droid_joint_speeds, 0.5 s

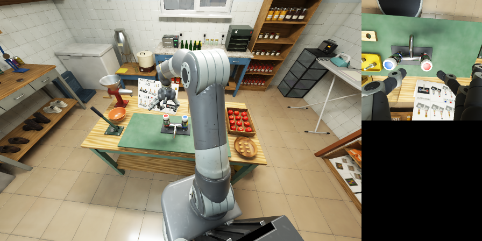R joints 7 27 9 93 -22 69 -81, 634 14 306, 2 4 -100, 42 91 4, 76, tips 0 -51 176, 30 120 161, 0 48 178, -30 119 162. Torso joints 850. Base. Head -19 49. Camera 14 131 897, 62 -21 -75, -33 -94 0

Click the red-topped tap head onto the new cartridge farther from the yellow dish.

[0.07, -0.23, 0.00, 0.08, -0.02, 0.18, -0.14, 0.50, 0.000, 0.000, 0.000, 0.000, 0.000, 0.000, 0.000, 0.000, 0.000, 0.000, 0.003, -0.003, 0.000, 0.000, 0.000, 0.000, 0.00, 0.00]
